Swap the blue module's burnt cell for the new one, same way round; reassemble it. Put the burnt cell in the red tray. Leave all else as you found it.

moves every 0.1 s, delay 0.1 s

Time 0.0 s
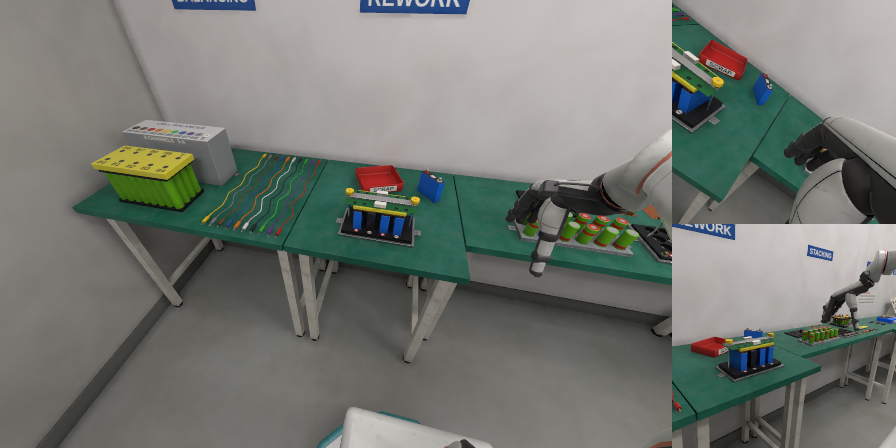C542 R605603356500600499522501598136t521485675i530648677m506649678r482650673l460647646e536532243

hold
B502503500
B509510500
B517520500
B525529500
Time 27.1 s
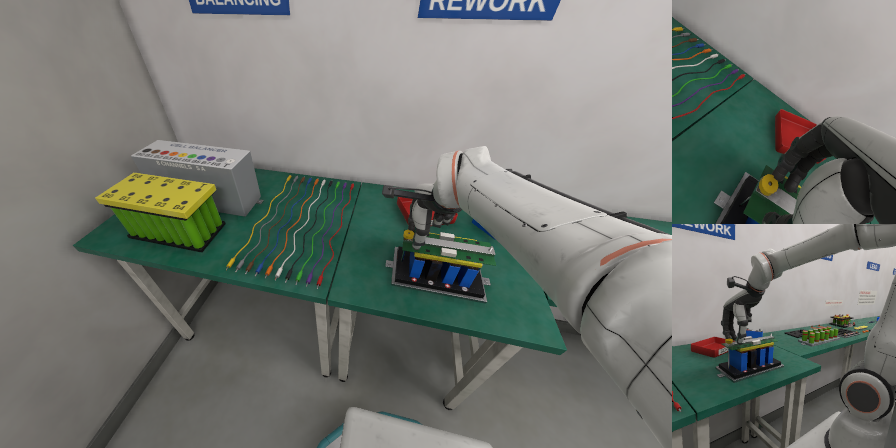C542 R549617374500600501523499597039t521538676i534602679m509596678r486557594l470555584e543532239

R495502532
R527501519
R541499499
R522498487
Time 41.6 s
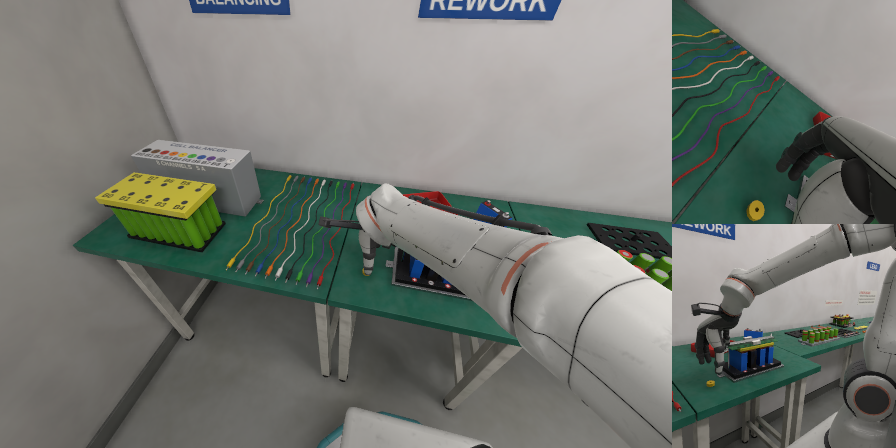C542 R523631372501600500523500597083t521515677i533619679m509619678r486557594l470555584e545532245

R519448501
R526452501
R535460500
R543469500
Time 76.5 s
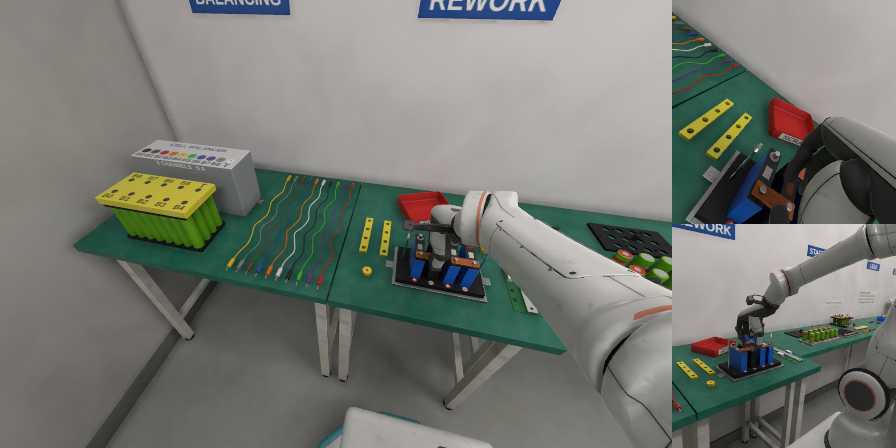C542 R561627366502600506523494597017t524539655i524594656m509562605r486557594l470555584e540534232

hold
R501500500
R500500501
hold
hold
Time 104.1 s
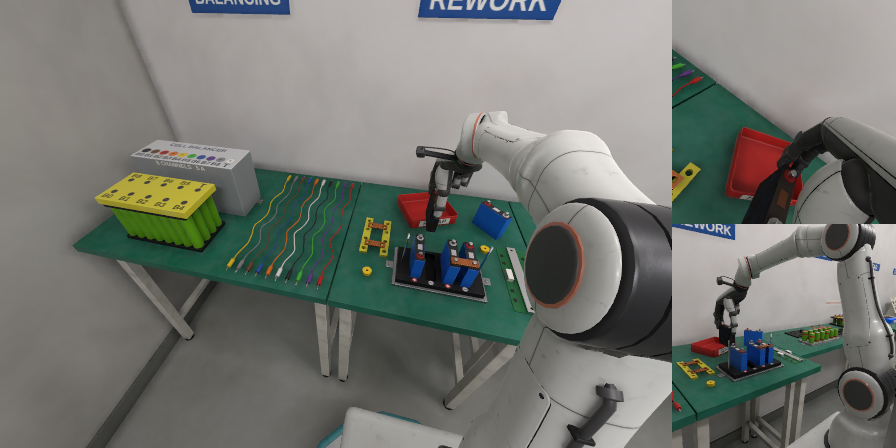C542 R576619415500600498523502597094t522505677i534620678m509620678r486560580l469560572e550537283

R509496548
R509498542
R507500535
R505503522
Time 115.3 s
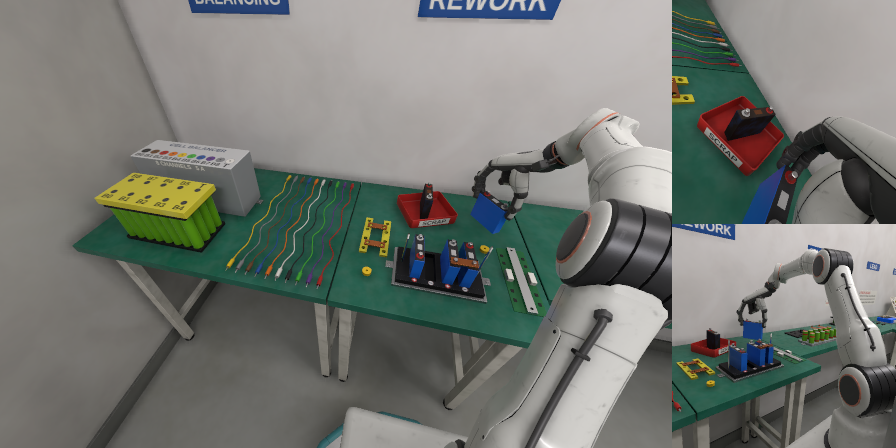C542 R616618410501600500467501594094t522503677i534619678m509619678r486561580l469560572e574550297

R465467474500511500500
R464469473499511500500
R462471472499512500500
R462474471499512500500
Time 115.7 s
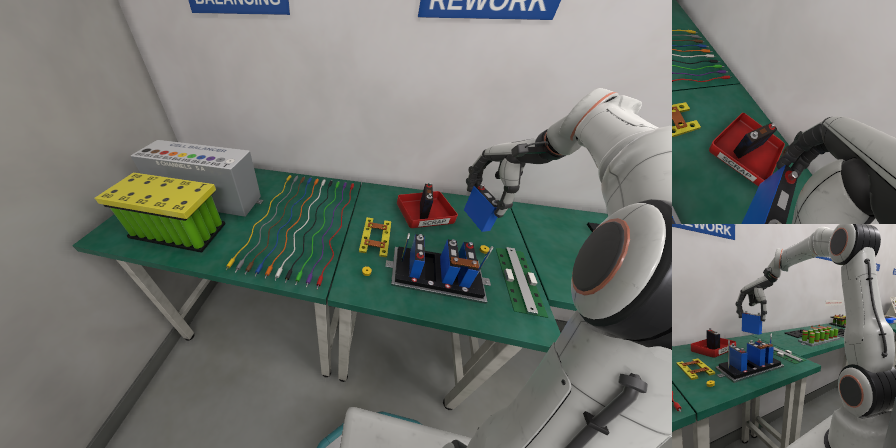C542 R601605399501600500485500599094t522503677i534619678m509619678r485561579l469560572e559537279

R461478470499512500500
R459484469499513500500
R459494469499513500500
R461505470499513501500
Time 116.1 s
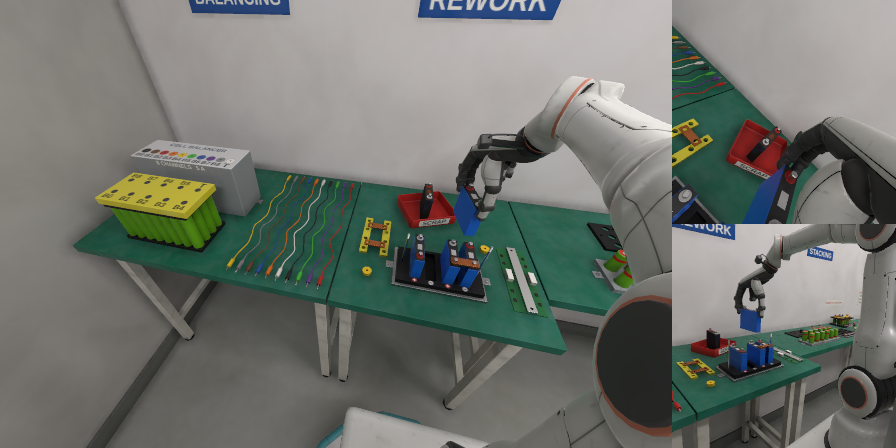C542 R584598386501600500505500600094t522503677i534619678m509619678r485561579l469560572e547532260

R466519474499511501500
R473533480499509500500
R482542486499506500500
R489545492
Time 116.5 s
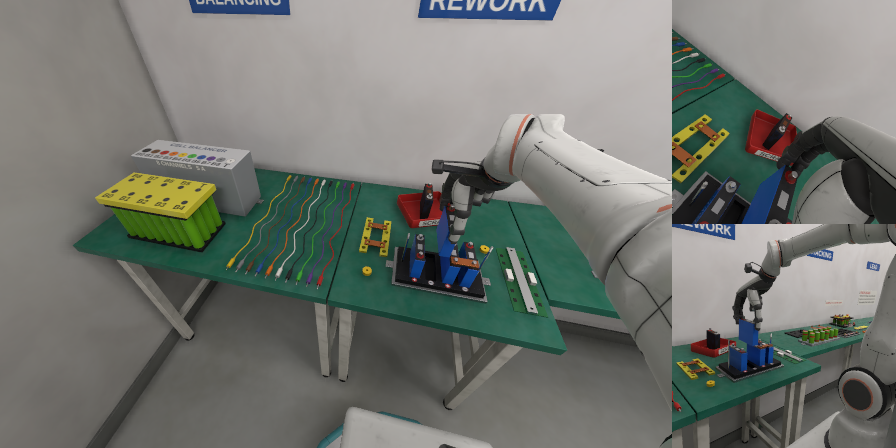C542 R570609376501600499521500598094t522503677i534619678m509619678r485561579l469560572e541532244

R494540496
R498530498500500501500
R500518499
hold
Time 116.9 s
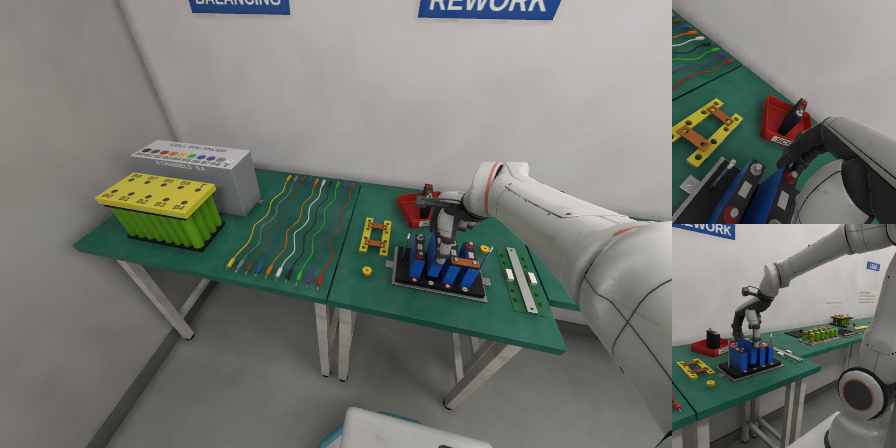C542 R568625374501600499522501598094t522503677i534619678m509619678r485561579l469560572e541532244

hold
hold
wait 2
R501498500
R502498500
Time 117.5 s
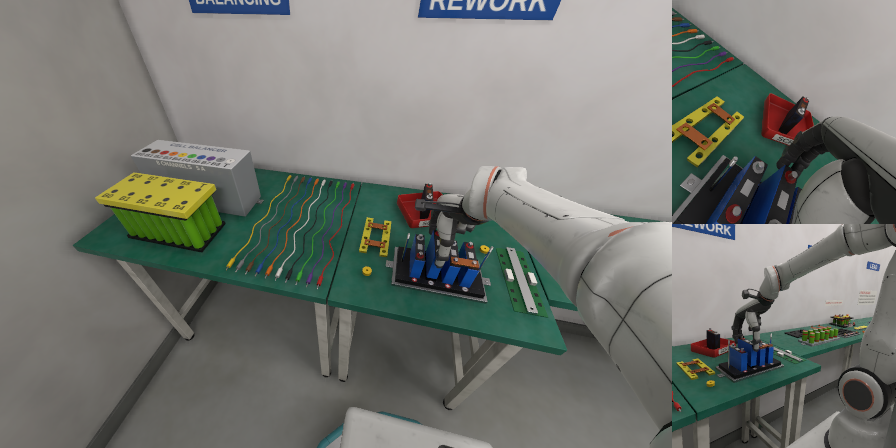C542 R568626374501600499522501598094t522503677i534619678m509619678r485561579l469560572e541532245

hold
hold
R500498499
R500498499499500500500
R500500501496500501500
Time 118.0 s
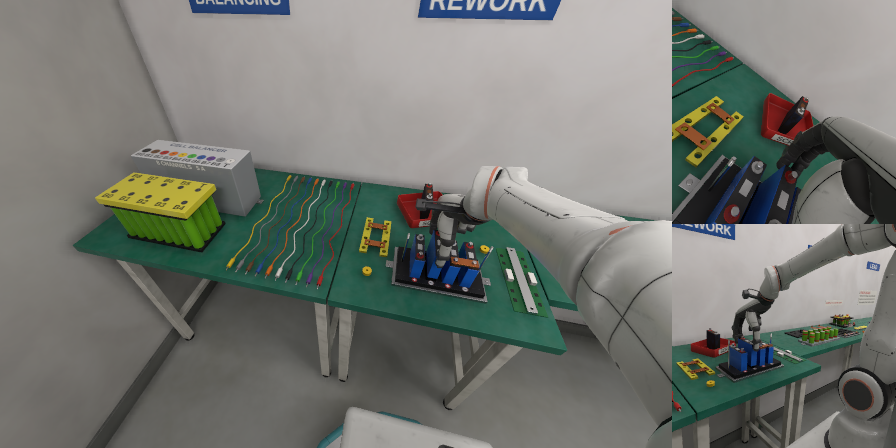C542 R568626375501600499522501598094t522503677i534619678m509619678r485561579l469560572e541531245

R500502503494500502500
R501503503495500502500
R501503501
R500502500
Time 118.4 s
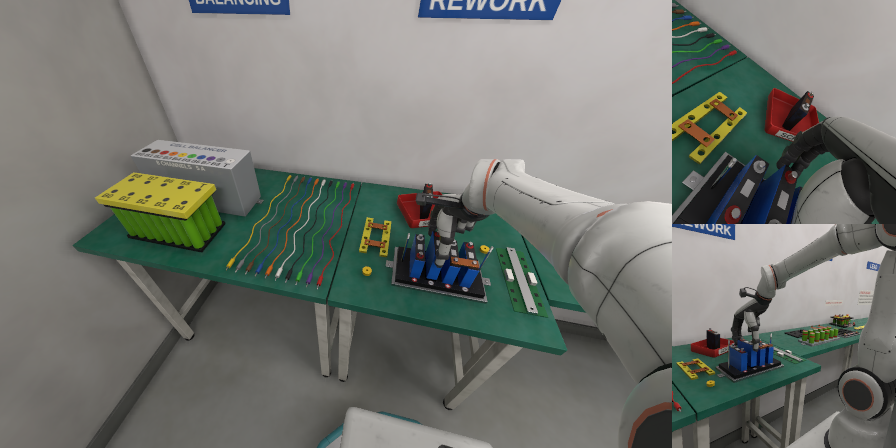C542 R568627375499600492522508597094t522503677i534619678m509619678r485561579l469560572e543531250

R500500500502500499500
R500499498504500499500
R499500495505500499500
R500502495504500499500
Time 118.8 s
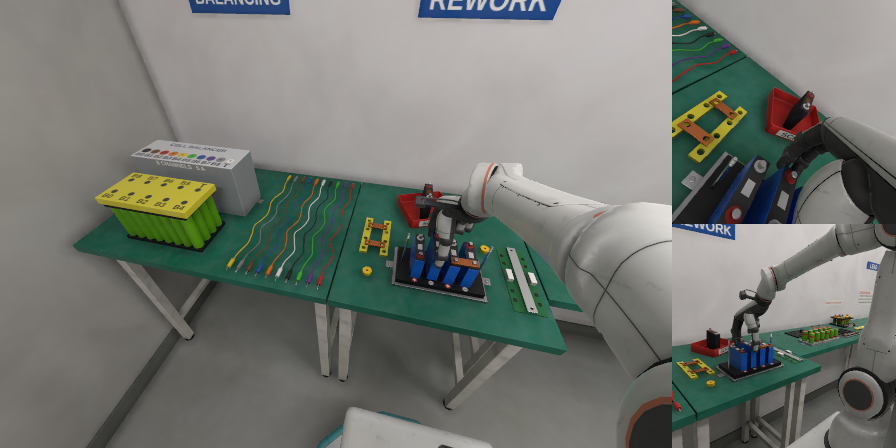C542 R568629375499600495522505597094t522503677i534619678m509619678r485561579l469560572e542531249

R500503497
R500503499
R500504499
R500504499
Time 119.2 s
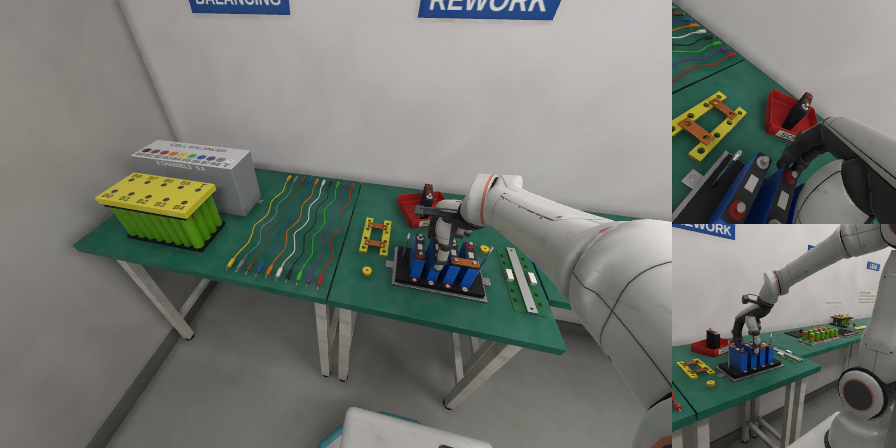C542 R568631375500600498522502598094t522503677i534619678m509619678r485561579l469560572e542531247

R500504499
hold
hold
R501500499t501525500i499489499m499488498
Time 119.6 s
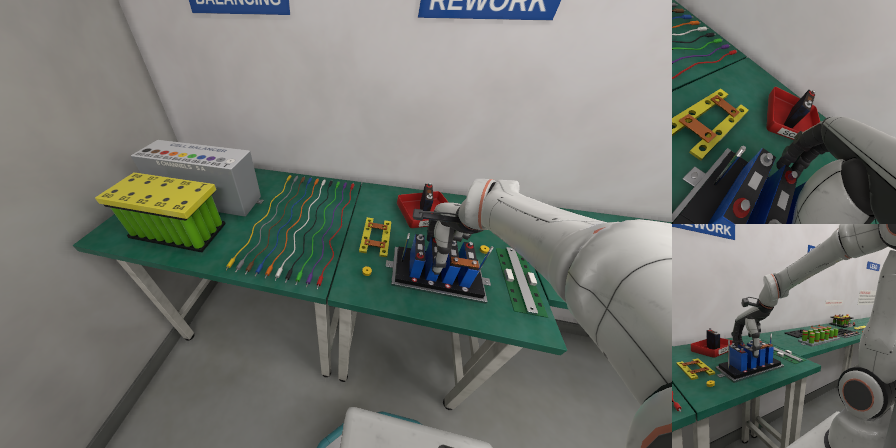C542 R568633374500600498522502598094t522503677i534619678m509619678r485561579l469560572e542531248

Rt500509501i500496500m500496500
Rt500499500i500501500m500501500
Rt500499500i500501500m500501500
Rt500499500i500502500m500502500
Rt500498500i500502500m500502500
Rt499495500i500507500m500507500r500499502l500499502
R500500500t499491500i500515500m500515500r500500505l501497506
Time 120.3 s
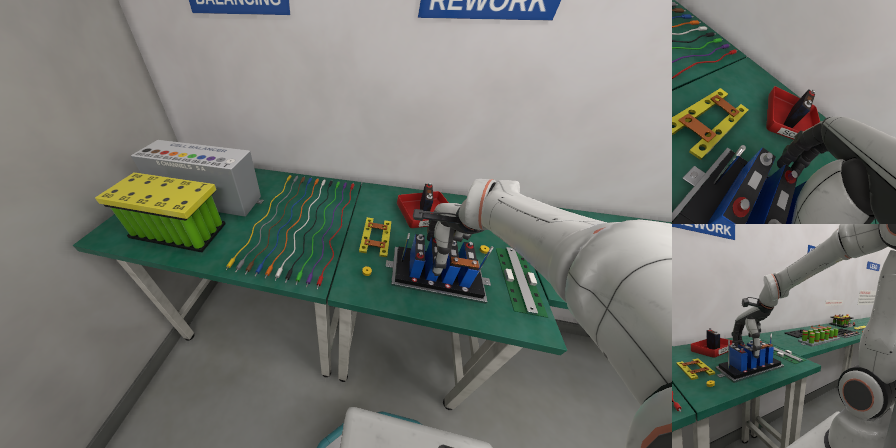C542 R568633374500600498522502598101t522499677i534622678m509622678r485561580l469560572e542531248

Rt500492500i500515500m500515500r500497508l500498504
Rt500497500r500499504l501498507
Rt500502500r500496506l500500504
Rt500504500r500497505l501500502
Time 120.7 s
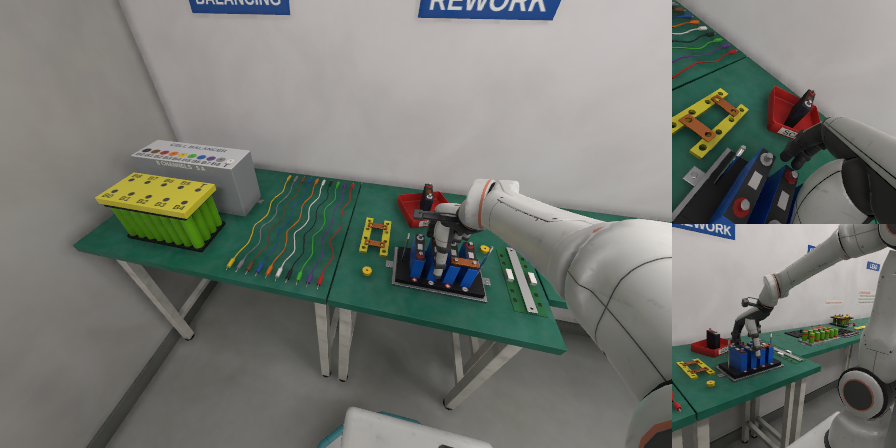C542 R568633375500600498522502598125t521491677i534638678m509638678r486559587l469557580e542531248

Rl501500502
Rr500500503
Rr500501502l500500502
R500497499r500501502l500499502
R500488499
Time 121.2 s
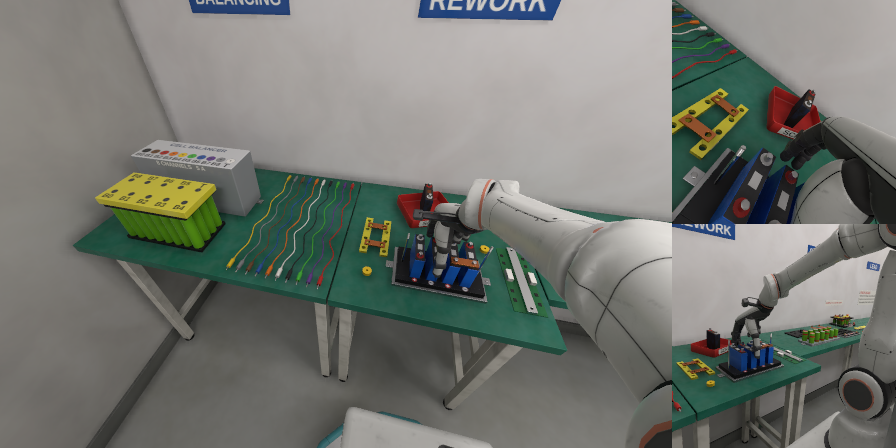C542 R568633375500600498522502598122t522495677i534638678m509638678r486556593l469557583e542531248

R500478499l501499501
R500474500
R500477500
R501485500
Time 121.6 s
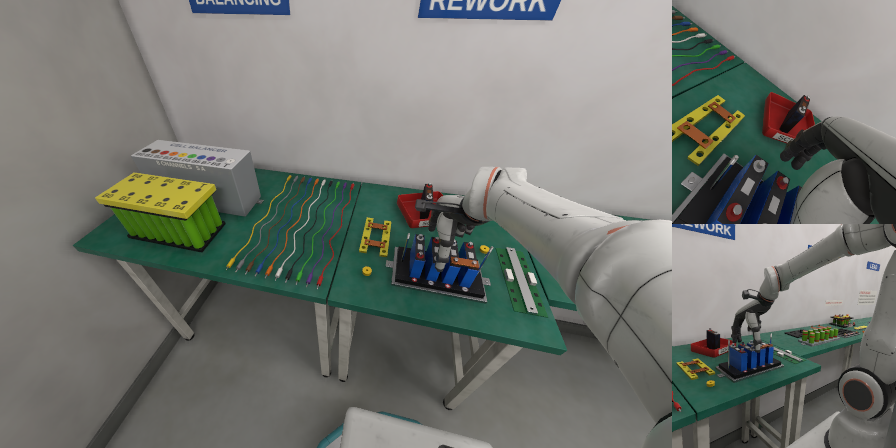C542 R568625374500600498522502598122t522495677i534638678m509638678r486557594l470556584e542532245

hold
hold
hold
R500500499
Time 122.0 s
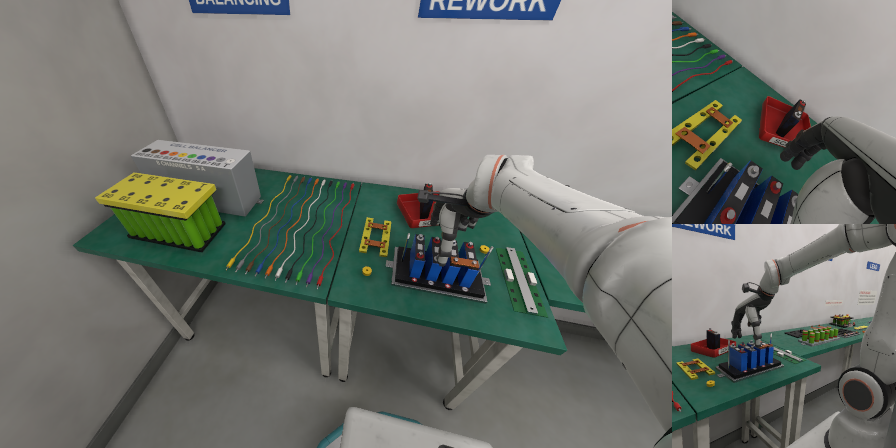C542 R568622375500600498522502598122t522495677i534638678m509638678r486557594l470556584e541532244

hold
R500500499
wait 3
Rt500499500i499501500m500499500
Rt500497500i497503500m499480497
Rt500494499i493507499m498443475
Rt500492499i491508499m499435449
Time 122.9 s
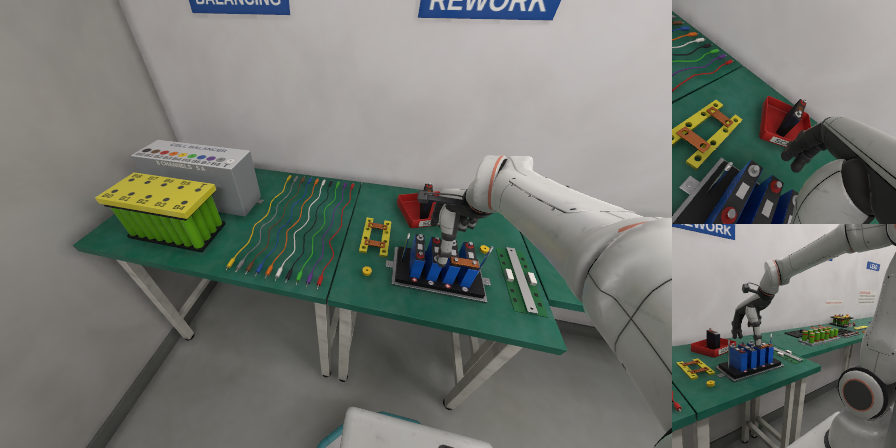C542 R568622374500600498522502598118t522493677i532641678m508623676r486557594l470556584e541532244

Rt500493499i491506499m501453436
Rt500496499
R500500500m501495481
Rm500499495
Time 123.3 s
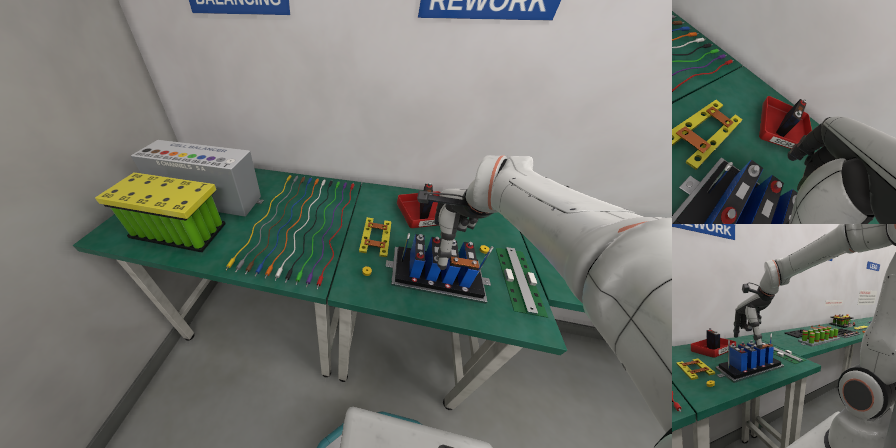C542 R568622374500600498522502598099t522485675i522647677m509563609r486557594l470556584e541532244

hold
hold
hold
R498491501t500510501i500495501
R494482503t500516501i500490501
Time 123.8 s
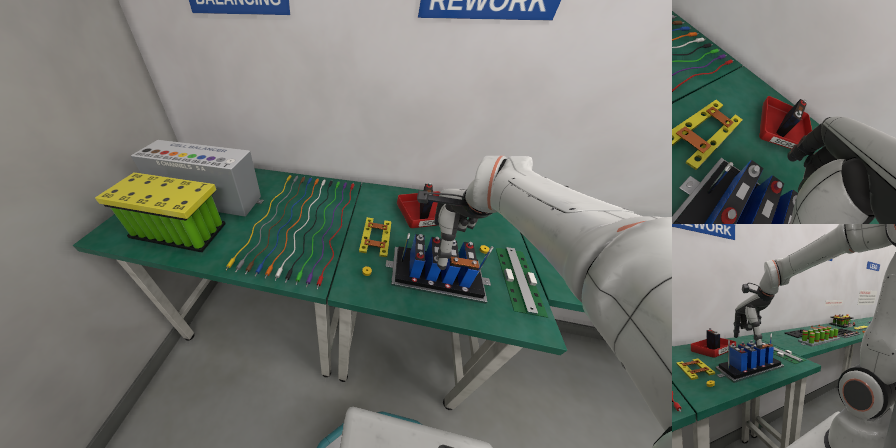C542 R568622374500600498522502598098t522485675i521646677m508562606r486557594l470556584e541532245

R485478509500501500500t500516501i500489500
R476479516500502500500t500514500i500491499
R469483521t500514500i500491499
R465489523499501500500t500514500i500488500
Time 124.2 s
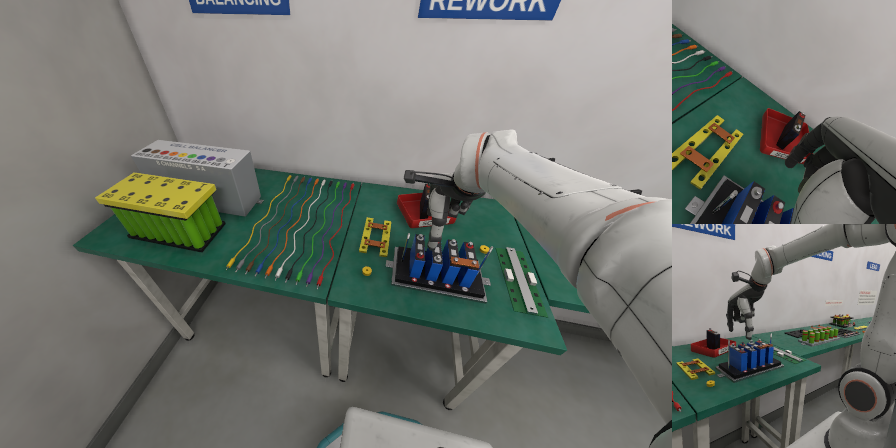C542 R560613380500600498524502597070t522506676i521631678m508562606r486557594l470556584e542531245

R464499524499502500500t500512499i500487500
R464508524500502501500t500510495i500487499
R466517522t500510489i500487492
R470524520501501501500t500508486i501488484
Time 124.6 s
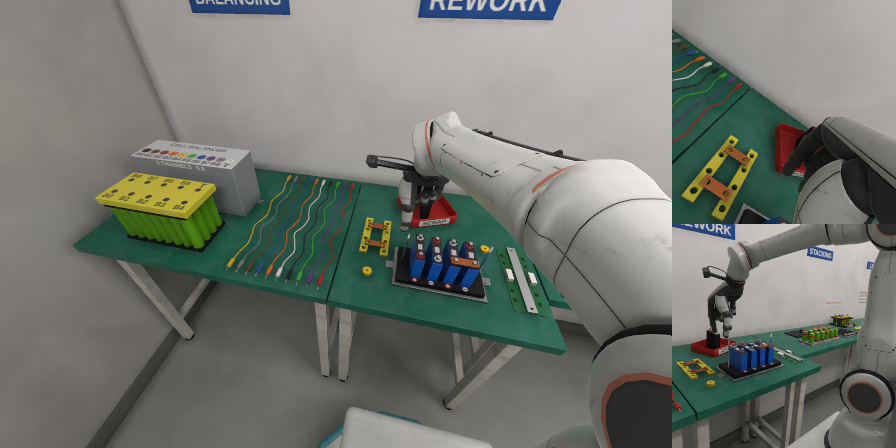C542 R544614390500600497527503596045t522522673i521614677m508562606r486557594l470556584e543531255

R476532516500502500500t500504491i502489481
R480537513t501505489i502490488
R485541509t502510492i501491495
R490542506t501505495i500498499
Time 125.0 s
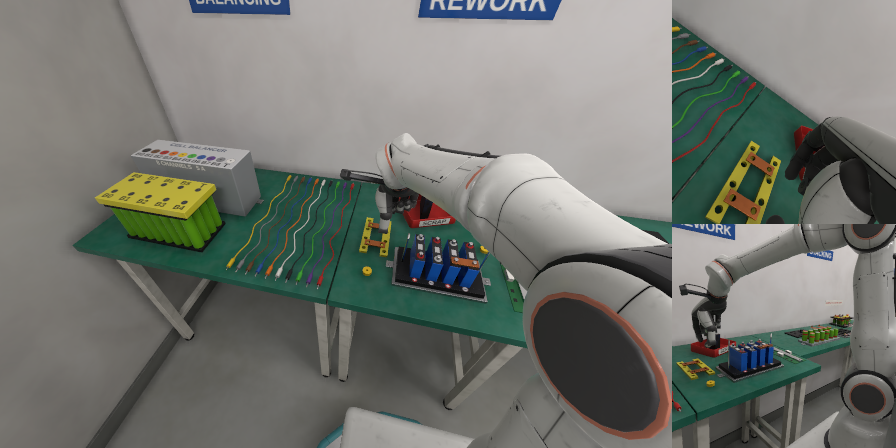C542 R534628397501600496528504596028t523531658i524598657m508562606r486557594l470556584e542532267

R495540503i500497500
R497537501t500499500
R500529500t500501500
R501521499t500505500
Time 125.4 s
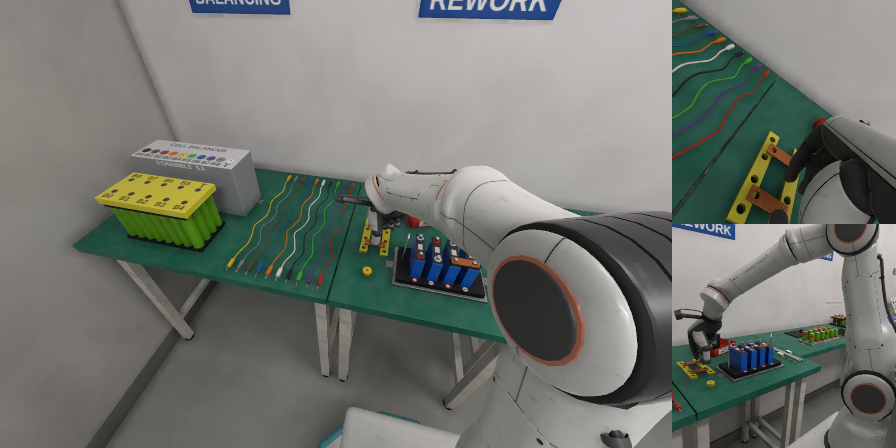C542 R531645399501600496528504596023t523534655i524595657m509562606r486557594l470556584e540534275

R501509499t500504499i500497499m500500499r500500499
Rt501507498i501493497m500500496r500501497l500500498
Rt500500499i500499499m501500500r500501500l500500501
R501499498t501503499i501496499m500500499r500500499l501500499
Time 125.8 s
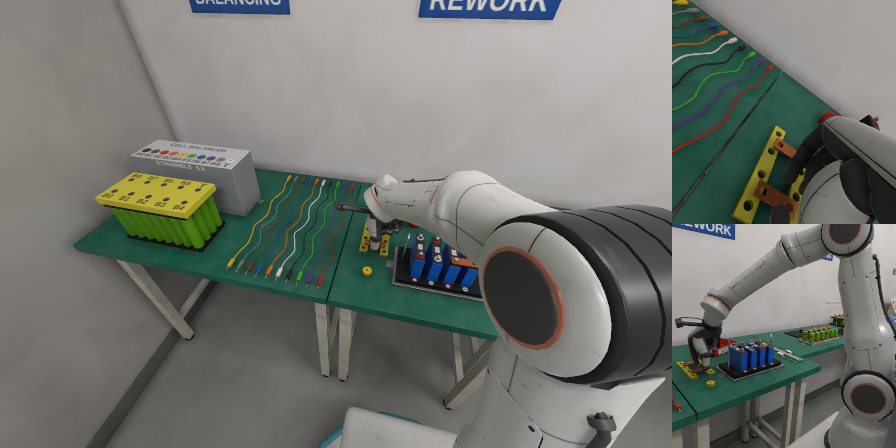C542 R531649399500600496528503596014t524541654i525591655m509562603r486557592l469556583e539535277

R501500499t500499501i499503501m500500503r500500502l501500501
R501504499500501501500
R502509499r500500501
R502512499
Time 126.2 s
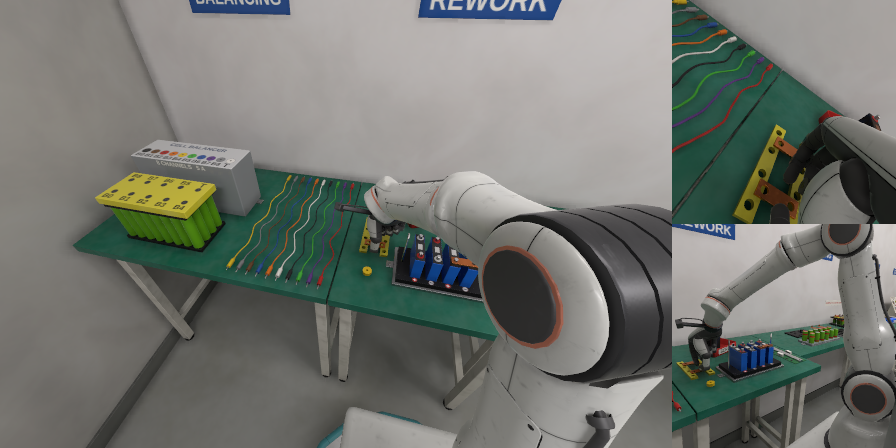C542 R531651399500600496529504596016t524540654i524593656m509561606r486557594l470556584e540535278

R501512499
R501508499
hold
hold
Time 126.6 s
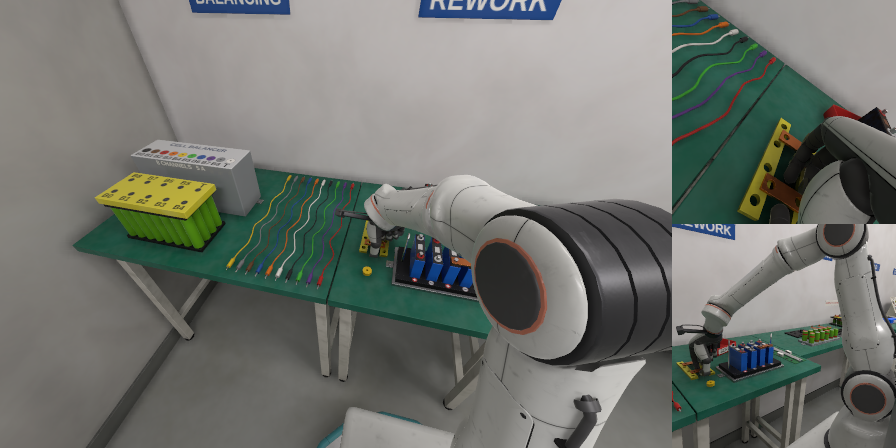C542 R532655399500600496529504596016t524540655i524593656m509562606r486557594l470556584e539536280

R500499499t500504500i500498500
Rt500506500i500495500
hold
Ri500495500
Ri500495500
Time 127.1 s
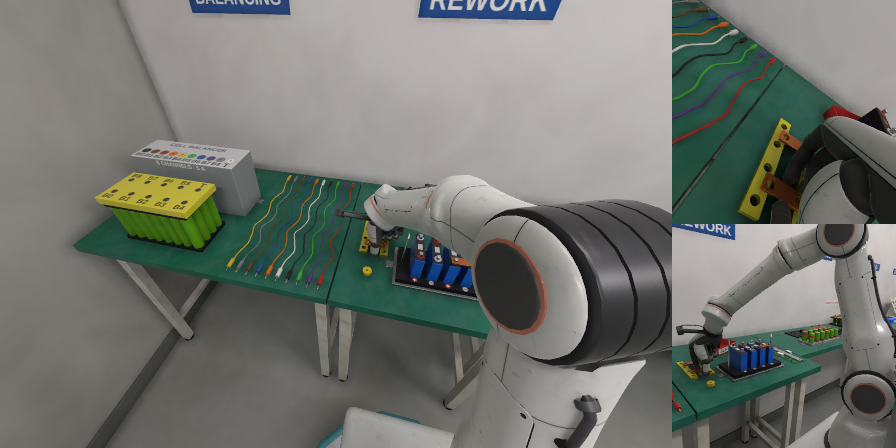C542 R532655399500600496529504596009t524545655i525590656m509561606r486557594l470556584e539536280

Rt500501500i500495500
Rt500499500i500500499
Rt501501499i501498499m500500499r500500499
Rt501504498i501496498m500500496r500500496l500500497
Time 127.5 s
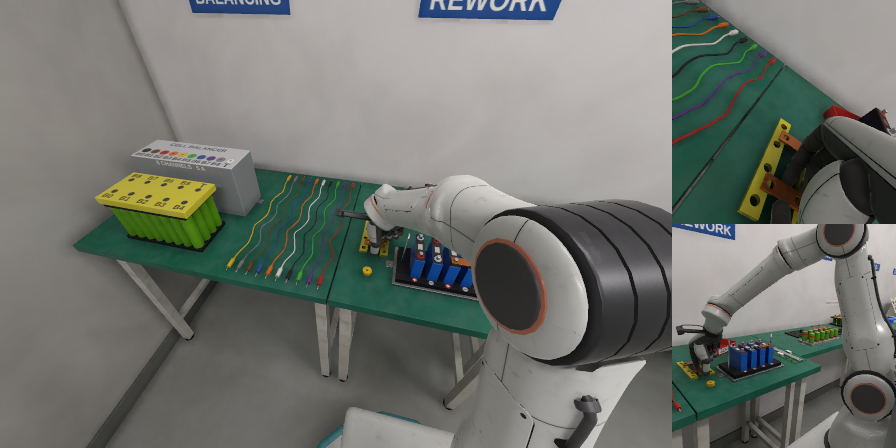C542 R532655399500600496529503596008t524545655i525587656m509561606r486557594l470556584e539536280

Rt501506497i501493497m500499495l501500496
Rm500500495r500500496l501501496
Rt501507498i501493498m500500495r500500496l501501496
Rm500500495r500500496
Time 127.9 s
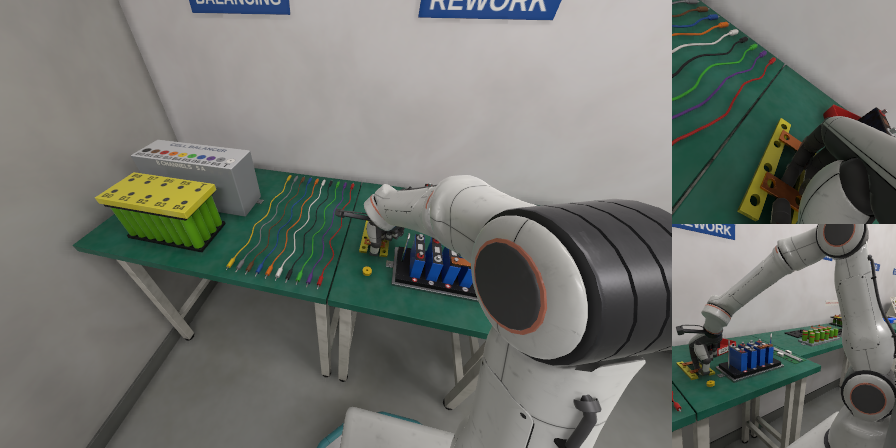C542 R532655399500600496529504596005t525546653i525585656m509561600r486557589l470556580e539536280

Rt500507498m500500496r500501496l500501497
Rm500500496r500501496l500501497
Rm500500496r500501496l500501497
Rm500500496r499501496l500501497
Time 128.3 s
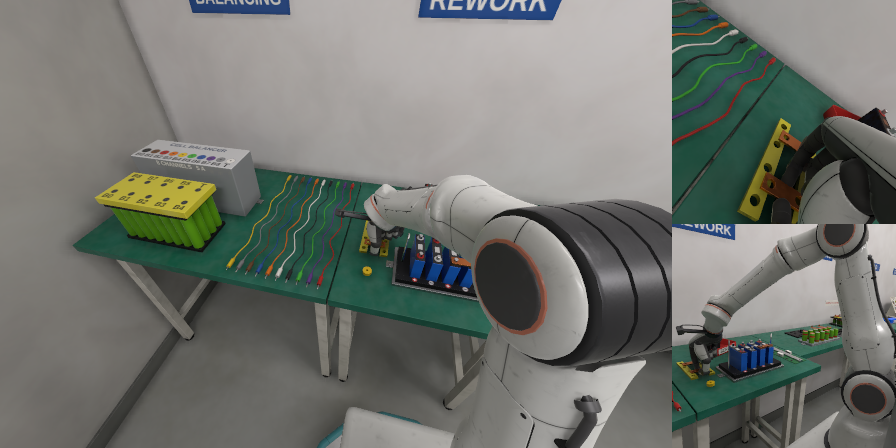C542 R532655399500600496529503596005t524547654i525585657m509561594r486558584l470558576e539536280

R501499499
Rm500502498r499502498l500501498
hold
R501499499
Ri501493497m500501499r500502499
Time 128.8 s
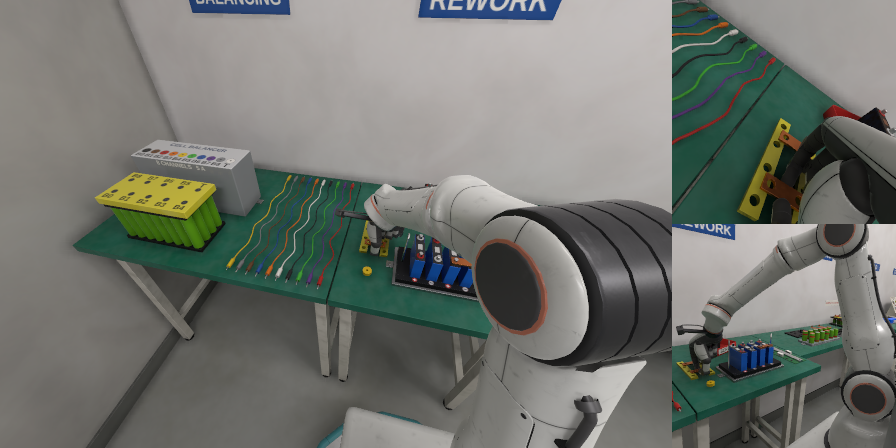C542 R532655399500600496529503596006t524547654i525585657m509563590r485560580l469559573e539536280

hold
R501493499
R501482499
R503468498
R506458497
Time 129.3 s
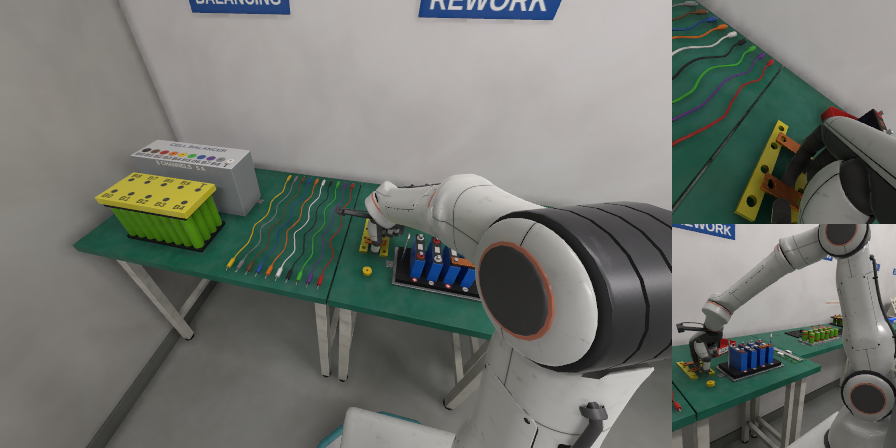C542 R532652399500600497529503596006t524547654i525585657m509564589r486561580l469559572e540535278

R512453494
R520453491500500500500
R528457487
R535463484
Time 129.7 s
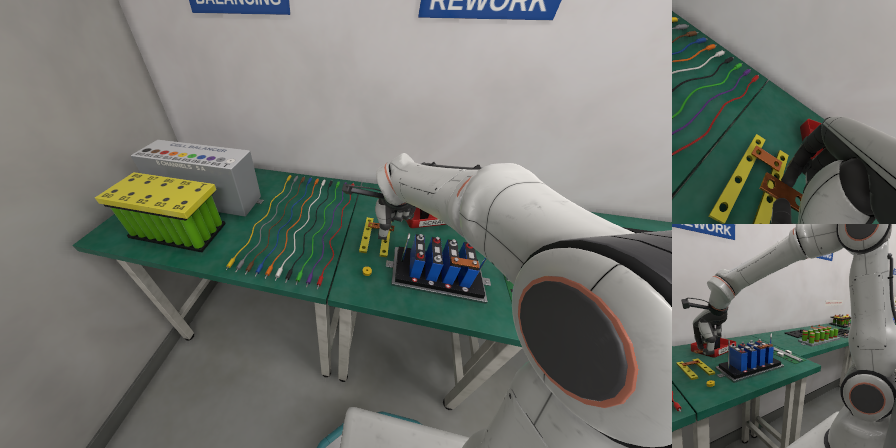C542 R537633397500600497529503596006t524547654i525585657m509564589r486561580l469559572e542533268

R540471482499499500500
R544478480
R546487480
R549494479
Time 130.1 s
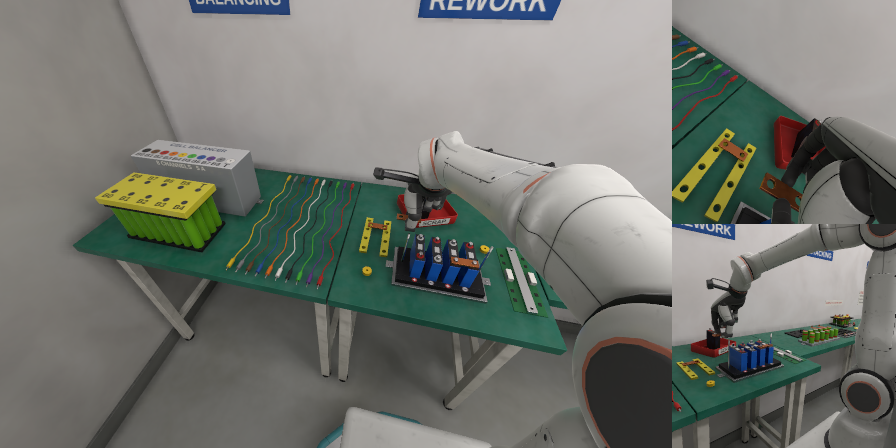C542 R553620390499600497528503596006t524547654i525585657m509564589r486561580l469559572e543531257

R546504480499499499500
R539512482
R528519487
R515520493
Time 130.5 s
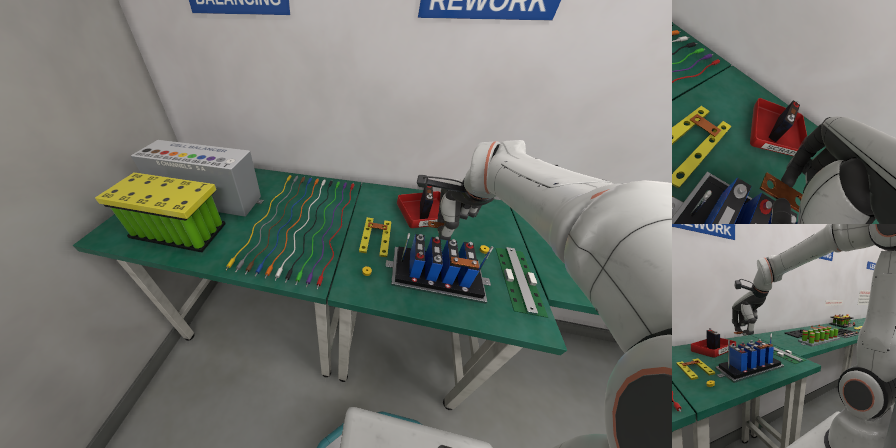C542 R572622381499600496527504596006t524547654i525585657m509564589r486561580l469559572e543531253

R506516497
R501507499
hold
hold
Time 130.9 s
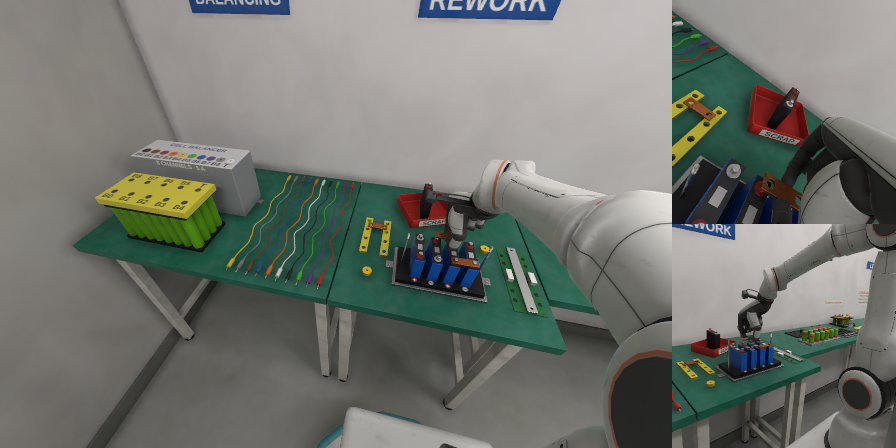C542 R576628379499600496527504596006t524547654i525585657m509564589r486561580l469559572e544531254

hold
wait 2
R499499500
hold
hold
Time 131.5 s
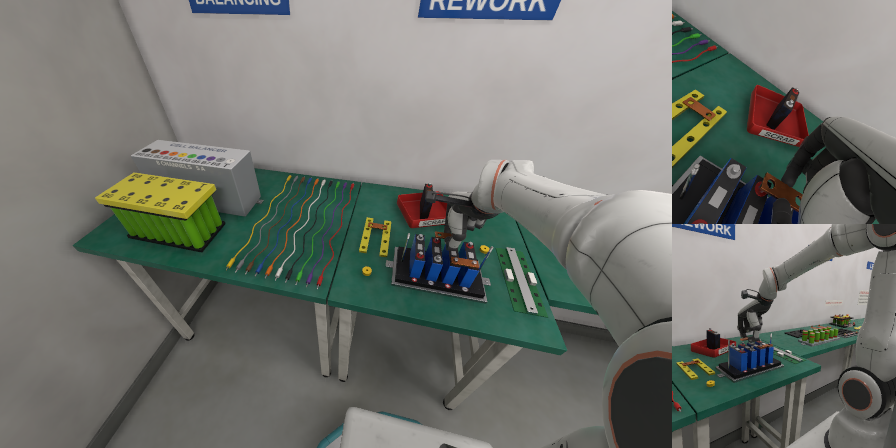C542 R576628380500600496527504596006t524547654i525585657m509564589r486561580l469559572e544531254

hold
R501500499
R500503499501500501500
R500505499
R500505499
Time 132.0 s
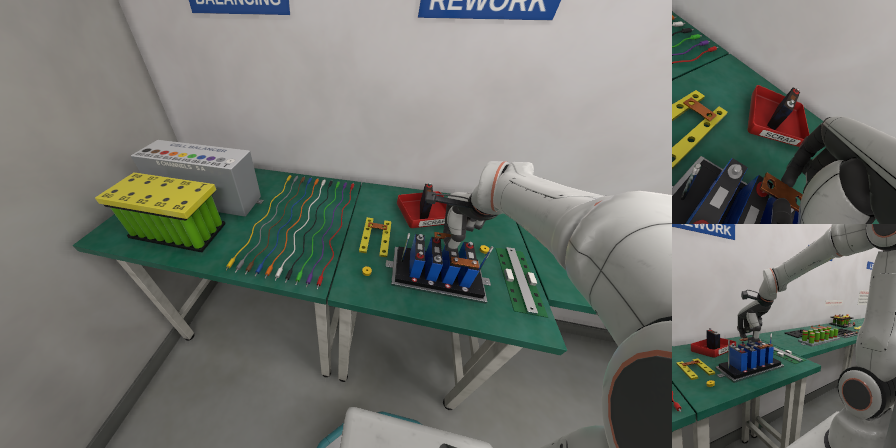C542 R576629380499600497527503596006t524547654i525585657m509564589r486561580l469559572e544531254

R500505499
R500505500
R500505500
R500504499
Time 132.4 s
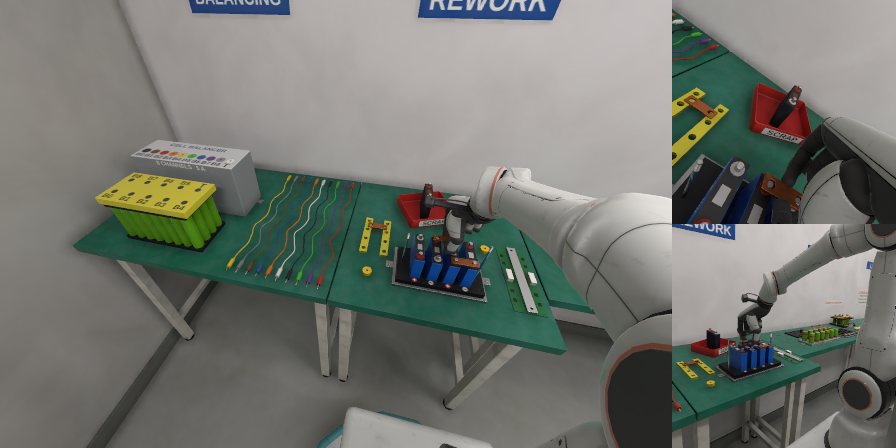C542 R576631380499600497527503596006t524547654i525585657m509564589r486561580l469559572e544531255

R500504499
R500503499
hold
hold
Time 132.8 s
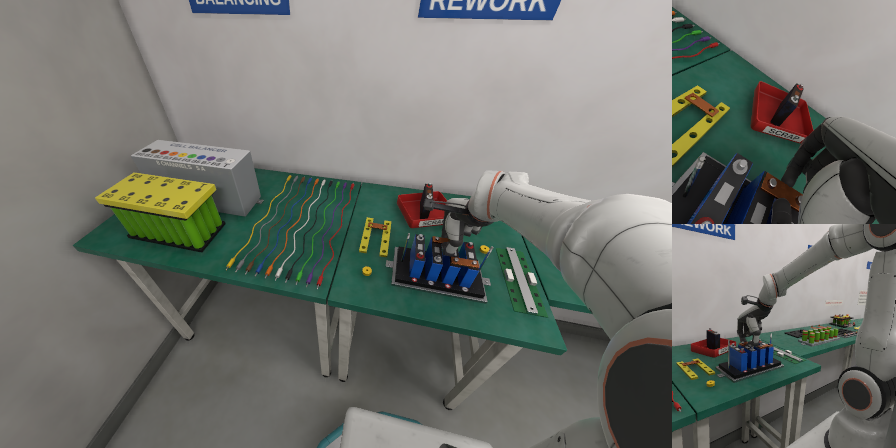C542 R576633380499600497527503596006t524547654i525585656m509564589r486561580l469559572e544531255

Rt502506498i501494497
Rt501503499i501497499
Rt499500500i500500501
Rt500499500i500501500
Rt500498500i500502500
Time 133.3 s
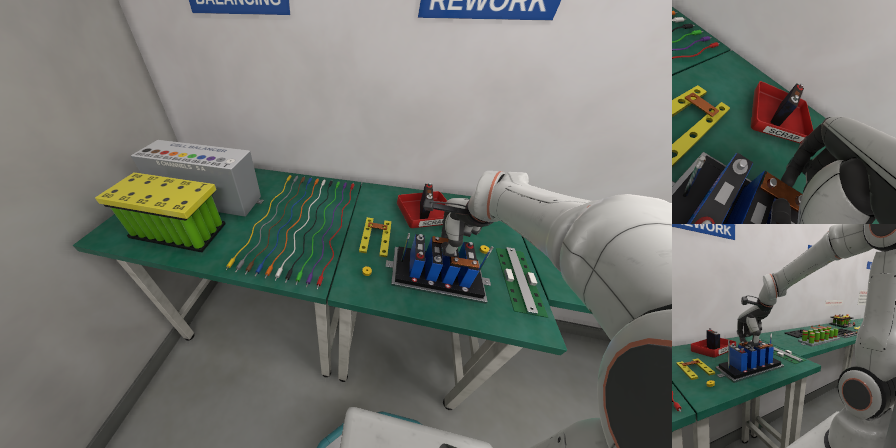C542 R576633380499600497527503596007t524546654i526585657m509564589r486561580l469559572e544531255

Rt500498500i499503500
Rt500496500i499504500
Rt500493501i499508500m500498507r500497504l501498505
Ri499508500m500499508r500495506l500498504
